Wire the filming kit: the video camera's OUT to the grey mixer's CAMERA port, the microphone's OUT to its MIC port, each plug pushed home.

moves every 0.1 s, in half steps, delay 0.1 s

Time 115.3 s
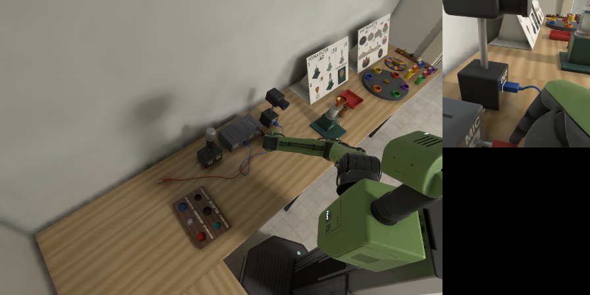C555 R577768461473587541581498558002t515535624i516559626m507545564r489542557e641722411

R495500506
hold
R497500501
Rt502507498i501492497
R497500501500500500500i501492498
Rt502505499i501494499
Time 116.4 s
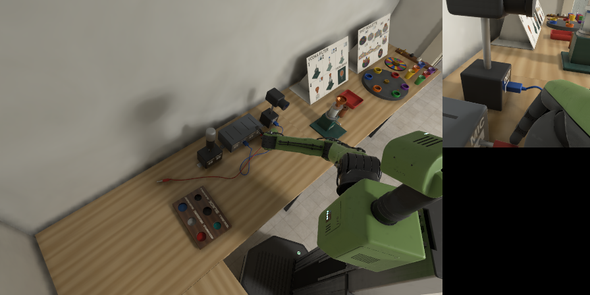C555 R576768462473587541581498558004t514534624i516561626m507545565r489542557e640723411

R501504498i499504500m500499503r500499503
R501504498t501498501m500498504r500499505
R500504500t501498501m500500503r500499506
R502504501t501499500m500500502r500499505
R500502500500500500500m500500502
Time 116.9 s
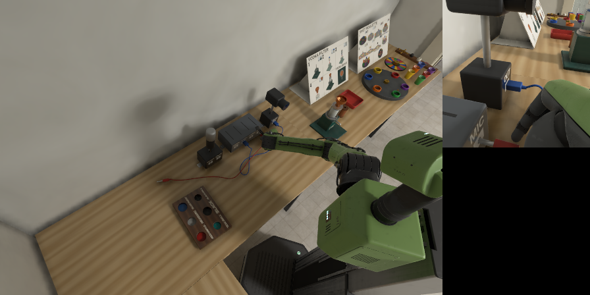C555 R577769462473587541581498558010t515530624i515565626m507543568r490541562e640723411

hold
Rm500500502r501500501
Rt500503500i501494499m499500505
Rt500504500r500500501
Ri501494500
Rt500504500i500496500
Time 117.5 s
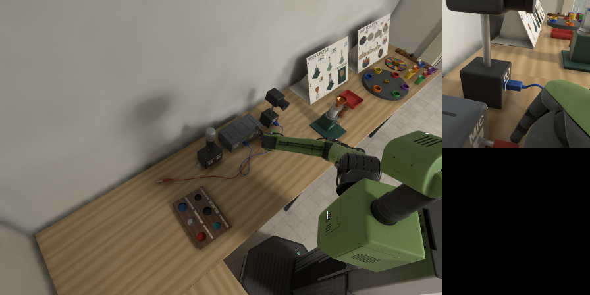C555 R577770462473587541581498558005t515532624i516561625m506543574r490540566e640723410

Ri500501500
Rt501506498i501493497m500500499
Rt502519493i504480492m500500497r500500497
Rt503530486i506469484
Rt504532484i506467482m500500497r500500497
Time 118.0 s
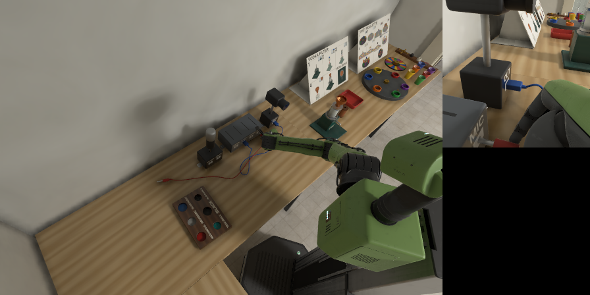C555 R577770462473587541581498558001t515535624i517558625m506543573r490540565e640723410

R498498499t504532484m500500497r500500497
R497496501m500500497
R494498504m500500497r500500497
R492498507m500500497r500501497
R489500510
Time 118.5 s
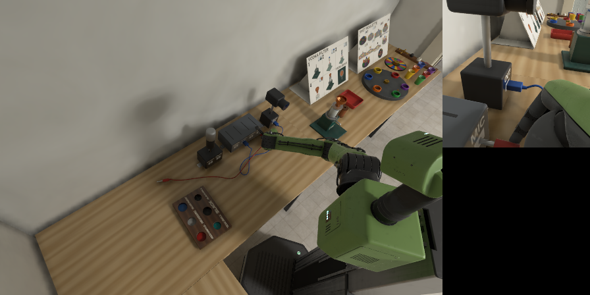C555 R576769463473587541581498558000t515536623i516558625m506544568r490540560e639723411

R488500512499500502500m500500497r500501497
R488500512
R488500512m500500497r500501498
R487498514
R486500516
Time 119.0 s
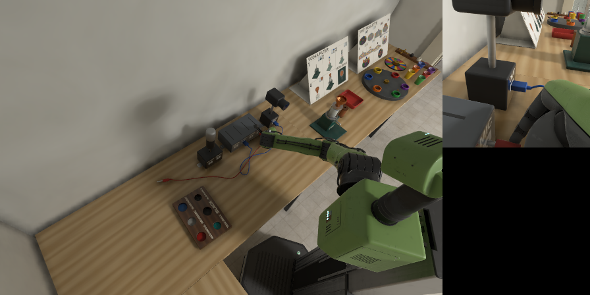C555 R575769464473587540582499558000t514536623i516558625m506544565r490542556e637724411

R483500519t507530485m500501499r500501500
R480500520499498502500
hold
hold
Rt510530485
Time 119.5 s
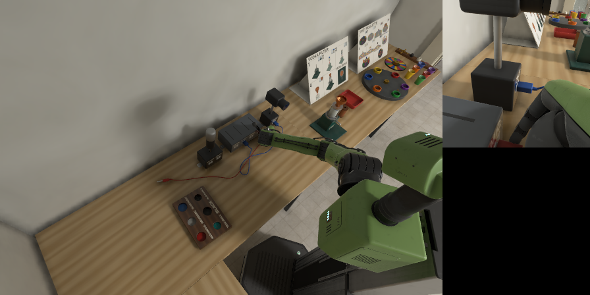C555 R573769467473588540582499558000t512537623i516558625m506545563r490543556e635724411

hold
hold
R492500507
R491500509
R489500510
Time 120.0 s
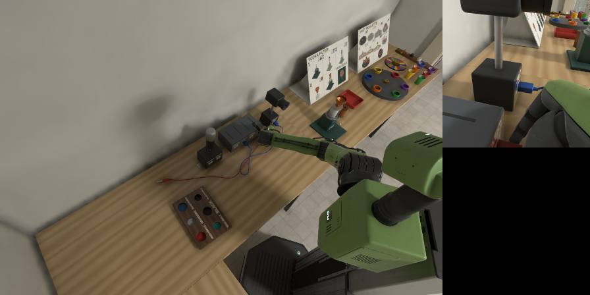C555 R573769467473588540582499558000t512537623i516558625m506545563r490543556e635724411

R489500510
hold
hold
R492502507t506516494i503482493
R496500505500500500500t501500500i500499500
Rt500498500i500501500
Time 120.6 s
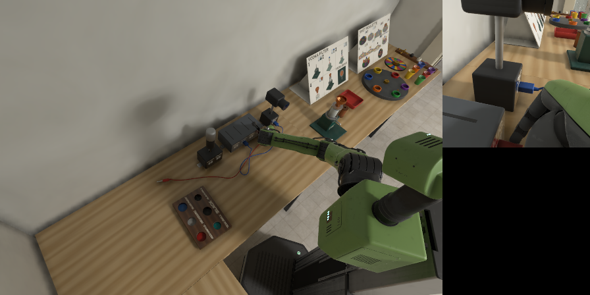C555 R573769467473588540582499558000t512536623i516559625m506545563r490543556e634724411

R497494501t500498500i500502500
R511458481506502496500t500497500i500502499
R524420456513502495500t501493500i500505499m500500502r500499502
R521414428517492506500t502493501m500500504r500499505
R514434416516484518500t502495501i499504501m500499504r500499505
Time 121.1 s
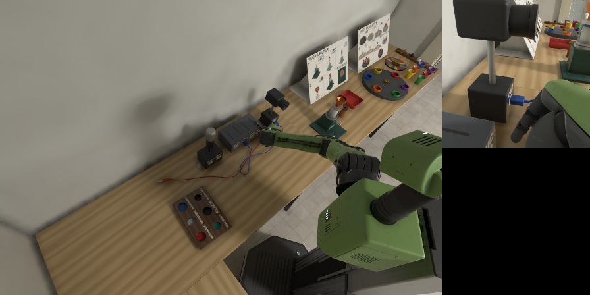C555 R575758462474585545582494557009t512530623i516564625m506545564r490542557e637721413

R507464442509486515500t502498501m500499507r500499506
R502488477m500500504r500499505
Rm500501504r500499504
Rm500500502
R498500499m500500502
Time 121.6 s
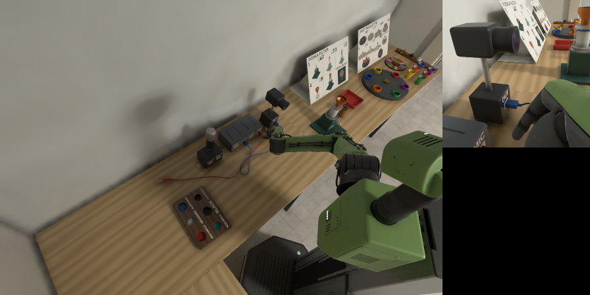C555 R576752452464580548578497563014t514527624i515567626m506544571r490540566e646716415

Rm500500502 B500500506
Rm500500502 B500500517
B500500532
R496500498 B500500544
B500500555
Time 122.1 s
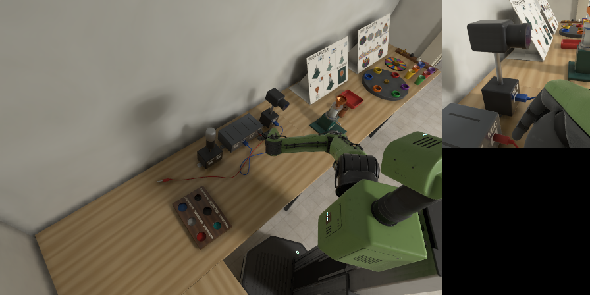C555 R567751449461580545574498568013t515527624i515567626m506544574r490540566e641716416

B500500564
R498500499 B500500571
B500500576
R498500499500500500500 B500500579
B500500580
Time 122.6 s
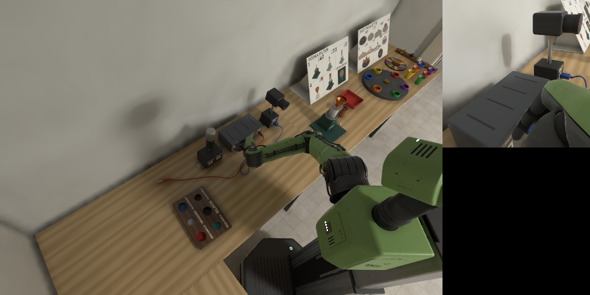C555 R533752430451581534555498584013t515527624i515567626m506544574r490540566e615716416

B500500578
B500500573
B500500567
B500500559
B500500549
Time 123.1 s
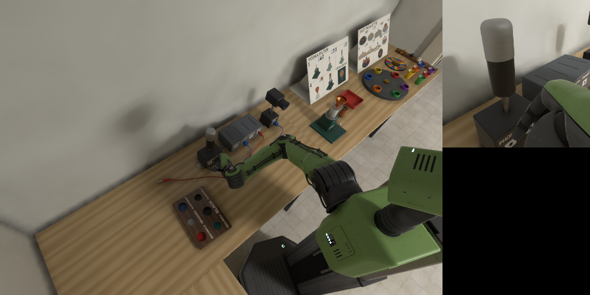C555 R504751401444581520531498595013t515527624i515567626m506544574r490540566e585716409

B500500537
R503500499 B500500524
R502500501 B500500511
R504500502
hold
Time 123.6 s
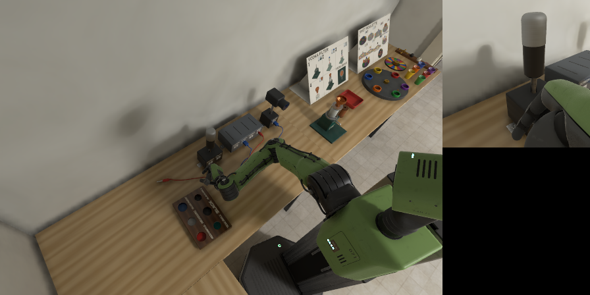C555 R495751388442580514521498598013t515527624i515567626m506544574r490540566e573716404

hold
hold
R479506504499494502500
R455514513498486504500
R427520520499478506500
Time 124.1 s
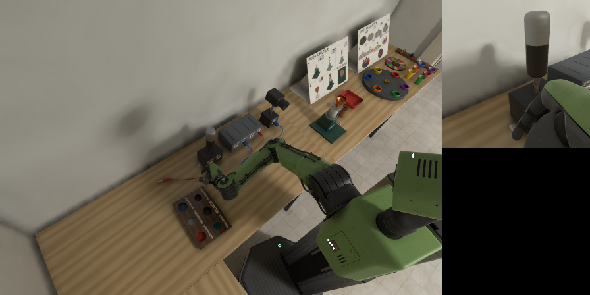C555 R493752389441580512518498598013t515527624i515567626m506544574r490540566e573716404

R412524526499472508500
R405526530499468508500
R411528532500468509500
R415532532502468505500
R424538532502468501500
